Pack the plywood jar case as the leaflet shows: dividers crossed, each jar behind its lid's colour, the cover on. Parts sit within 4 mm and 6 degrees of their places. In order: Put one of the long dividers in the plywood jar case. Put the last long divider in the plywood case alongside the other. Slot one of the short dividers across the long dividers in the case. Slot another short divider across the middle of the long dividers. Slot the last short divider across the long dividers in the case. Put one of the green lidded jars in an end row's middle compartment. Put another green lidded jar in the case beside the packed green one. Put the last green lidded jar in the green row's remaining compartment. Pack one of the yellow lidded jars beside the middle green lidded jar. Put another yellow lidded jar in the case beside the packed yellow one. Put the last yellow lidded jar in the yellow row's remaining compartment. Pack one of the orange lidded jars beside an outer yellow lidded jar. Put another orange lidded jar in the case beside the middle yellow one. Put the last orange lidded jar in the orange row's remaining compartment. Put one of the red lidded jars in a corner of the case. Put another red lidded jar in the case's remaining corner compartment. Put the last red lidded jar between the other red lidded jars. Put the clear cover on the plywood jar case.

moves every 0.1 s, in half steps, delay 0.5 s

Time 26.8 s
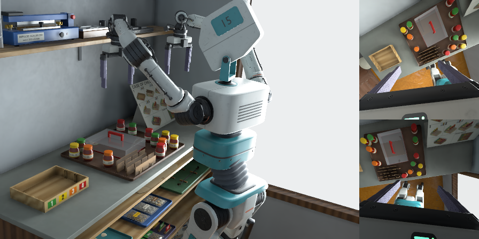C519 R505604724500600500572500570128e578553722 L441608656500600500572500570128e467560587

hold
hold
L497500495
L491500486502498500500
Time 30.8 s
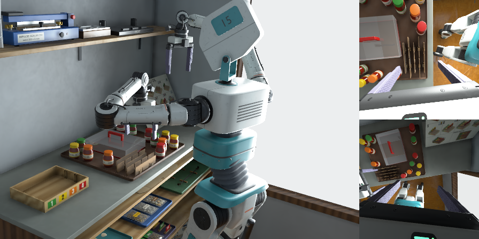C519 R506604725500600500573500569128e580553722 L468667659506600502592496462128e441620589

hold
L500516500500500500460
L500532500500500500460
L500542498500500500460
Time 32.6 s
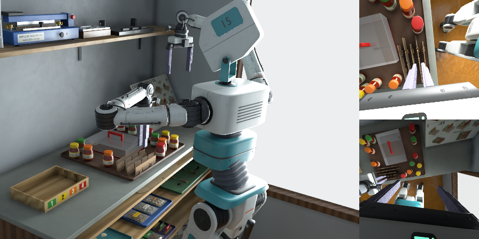C519 R506604725500600500573500569128e579554721 L470680660500600500588500452016e440623592

L498556500
L500544500
L502530500
L502514500500500500500
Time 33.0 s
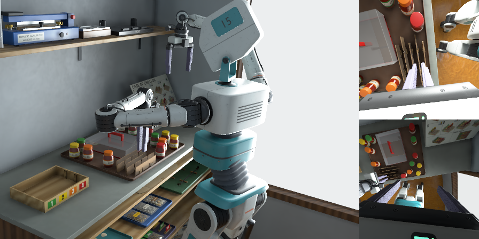C519 R506604725500600500573500569128e579554721 L470687660500600499588500452016e441626591

L500504500
hold
L500500500500500500484
hold
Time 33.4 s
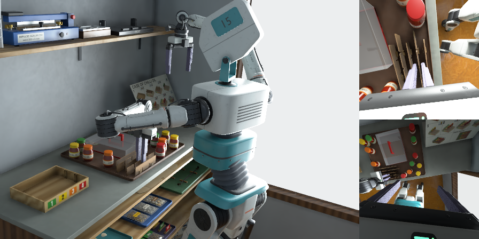C519 R506604725500600500573500569128e579554721 L469700659500600500587500451016e442631589

hold
hold
hold
hold
hold
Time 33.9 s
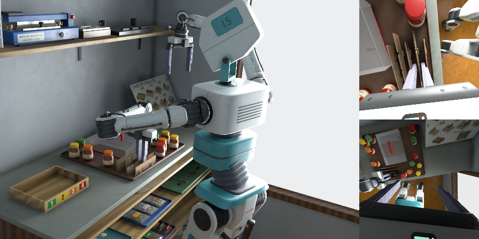C519 R506604725500600500573500569128e579554721 L470702659500600500587500451016e442632589

hold
L500478500e498482502
L498452500e497474504
L498426500
L496412497
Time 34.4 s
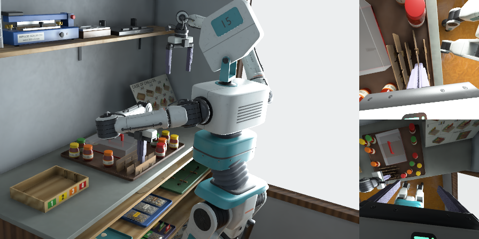C519 R506604725500600500573500569128e579554721 L470702659500600500587500451002e442632589

L477414483
L456428468
L434456453
L420484444
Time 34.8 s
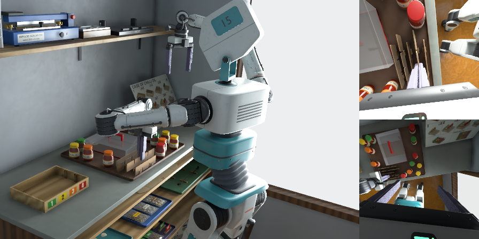C519 R506604725500600500573500569128e579553722 L469695659500600500587500451002e441629589

L415498439
L415500439500498502500
L415500439
L415500439
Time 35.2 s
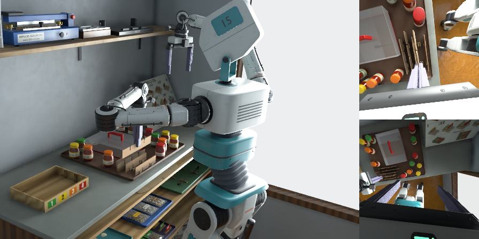C519 R506604725500600500573500569128e579553722 L463677655500600501587500451002e442622584

L414500441
L414500441
L415500439
L415500439
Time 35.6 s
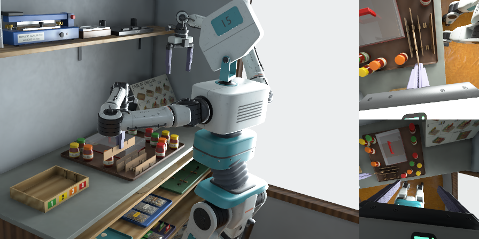C519 R506604725500600500573500569128e580553722 L444676641501600500587500452002e447619568

L414500441
L414500441
L415500439
L415500439
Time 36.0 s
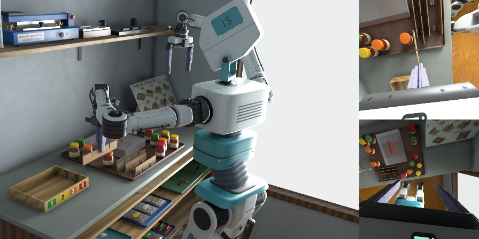C519 R506604725500600500573500569128e580553722 L428676630501600500588500452002e452618559

L414500441
L416502443
Re498500500 L419506446e482498529
L428514452
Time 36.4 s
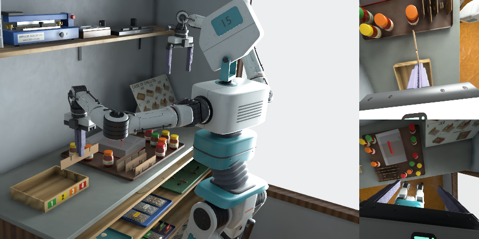C519 R506604725500600500573500569128e580553722 L407676615501600501588500452002e454617557

L450528467499498504500
L471544482
L487544493
L496538499
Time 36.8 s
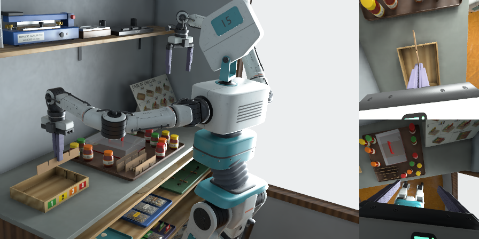C519 R506604725500600500573500569128e580553722 L389677602501600501588499452002e451619561

L500522502
hold
hold
hold
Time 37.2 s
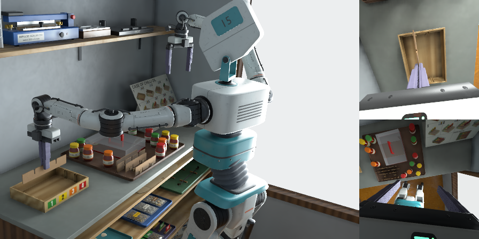C519 R506604725500600500573500569128e580553722 L379683595500600501588500452002e448619566

L499500504
L498502508
L499508506
L500516502
L500522500
L500522500
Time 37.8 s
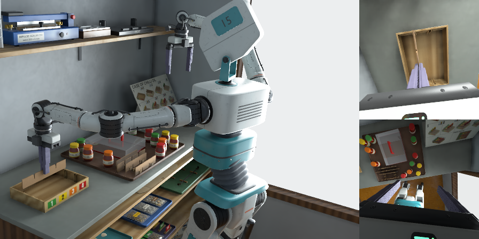C519 R506604725500600500573500569128e579553722 L379688595500600500588500452002e448620566

L500524500
L500526498
L500530500
L500530500
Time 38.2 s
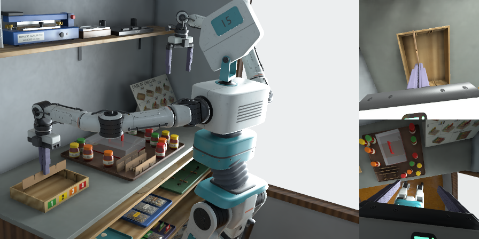C519 R506604725500600500573500569128e579553722 L379690596500600500588500452002e448621567

L500528500
L500522500
L500514500
hold
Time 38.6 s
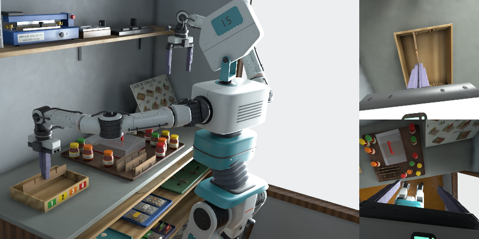C519 R506604725500600500573500569128e579553722 L379695596500600500588500452002e448622567

hold
hold
L500504500498500500514
hold
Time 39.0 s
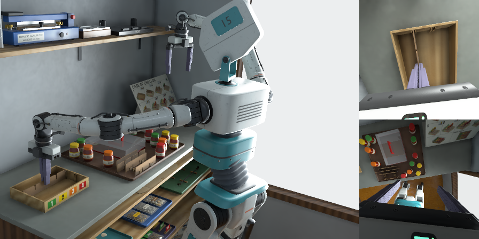C519 R506604725500600500573500569128e579553722 L379701596500600500588500452002e448624568

hold
L500502500500500500500
L500486500
L500464500
L502440502
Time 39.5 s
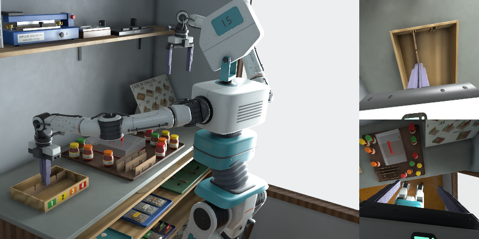C519 R506604725500600500573500569128e579553722 L379701596500600500588500452004e448624568

L505418505
L521416517
L547434540
L566462557
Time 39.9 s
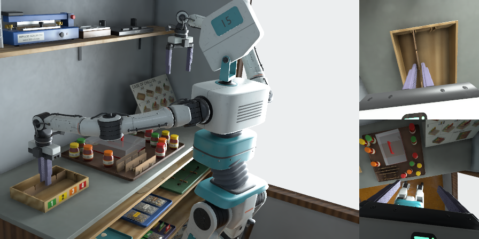C519 R506604725500600500573500569128e579553722 L379700596500600500588500452016e448624568

L576486567
L579498570
L581502570
L581502570
